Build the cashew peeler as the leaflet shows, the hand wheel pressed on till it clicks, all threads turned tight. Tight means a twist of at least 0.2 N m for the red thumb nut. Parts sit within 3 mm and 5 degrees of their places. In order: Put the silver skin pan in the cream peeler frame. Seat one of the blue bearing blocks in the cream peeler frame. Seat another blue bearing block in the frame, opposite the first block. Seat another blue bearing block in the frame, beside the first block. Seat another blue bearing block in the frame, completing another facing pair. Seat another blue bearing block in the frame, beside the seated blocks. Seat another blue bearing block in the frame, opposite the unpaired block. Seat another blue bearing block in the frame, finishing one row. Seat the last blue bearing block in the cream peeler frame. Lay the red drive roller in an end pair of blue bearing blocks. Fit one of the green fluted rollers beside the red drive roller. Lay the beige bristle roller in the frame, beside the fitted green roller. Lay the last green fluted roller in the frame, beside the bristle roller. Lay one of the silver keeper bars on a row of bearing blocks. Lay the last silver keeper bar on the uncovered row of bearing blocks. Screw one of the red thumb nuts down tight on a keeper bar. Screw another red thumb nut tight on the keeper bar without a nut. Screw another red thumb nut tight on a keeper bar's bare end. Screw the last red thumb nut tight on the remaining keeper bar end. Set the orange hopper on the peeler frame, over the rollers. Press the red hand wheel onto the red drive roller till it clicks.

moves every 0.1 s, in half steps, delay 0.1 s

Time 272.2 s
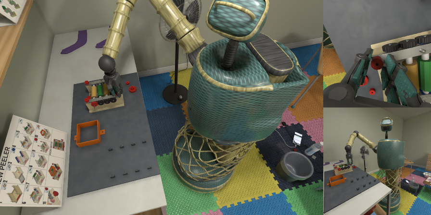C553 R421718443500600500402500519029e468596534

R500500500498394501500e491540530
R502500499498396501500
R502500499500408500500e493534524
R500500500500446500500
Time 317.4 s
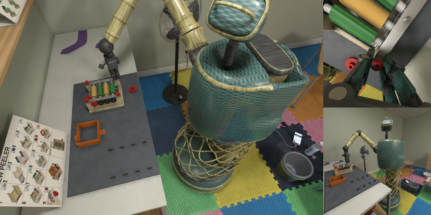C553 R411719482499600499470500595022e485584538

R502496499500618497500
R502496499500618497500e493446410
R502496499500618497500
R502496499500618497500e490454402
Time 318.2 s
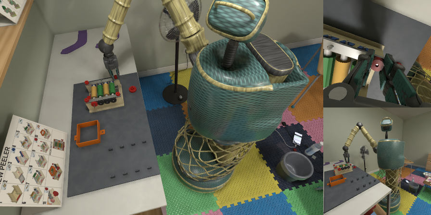C553 R411719482499600499600501507022e482565497

R500496497502616496500
R500496497502598496500
R500496497502552496500
hold
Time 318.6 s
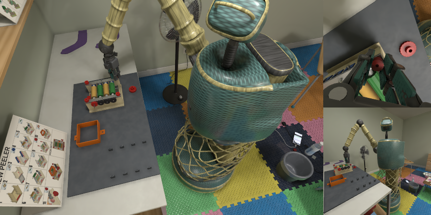C553 R411719482499600499582500443022e479562480

hold
R502494499500448500510e508504548
R502494499500400500507
R501496502500382500500e513516601
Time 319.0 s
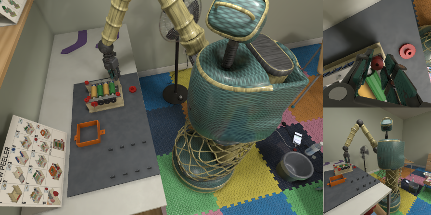C553 R412719481499600500597501476031e481563488

R500500500500382500500
R499502498500382500500e509530606
R500500497498382501500
R500500500498384501500
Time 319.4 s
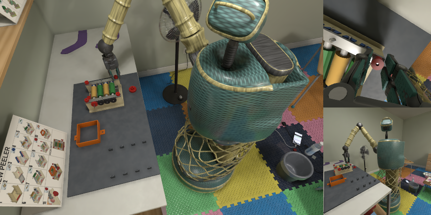C553 R411719481500600500579501562029e483569511

R500500500500384500500e507548600
R502500499500384500500
R502500499498384501500e508558595
R502500499498382501500
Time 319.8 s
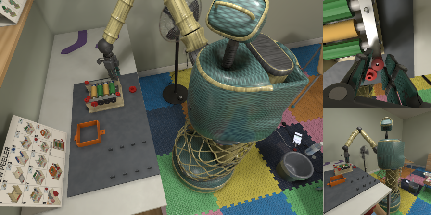C553 R411719482500600500512500599029e484577527

R500500500500382500500e505564581
R500500500500386500500
R502500499498388501500e504560564
R502500499498390501500
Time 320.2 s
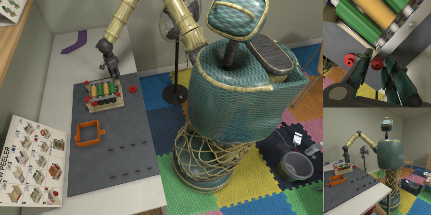C553 R411719482500600500423500564029e486594549

R500500497498394501500e502554547
R500500497500394503500e501554543
R500500500500394503500
R500500500500394500500e498548533
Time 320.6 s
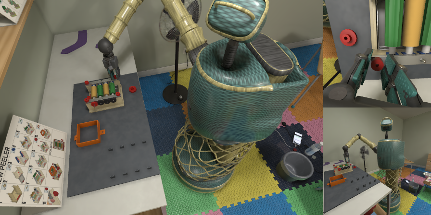C553 R411719482500600500400500498029e486603556

R500500497500396500500
R502500499498412501500
R502500499498450501500
R502500499
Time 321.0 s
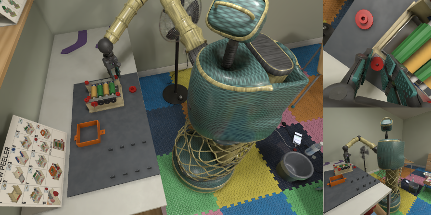C553 R411719482500600499425499434029e486611562

hold
hold
R502498499502544499470e498486491
R500498497502588499500
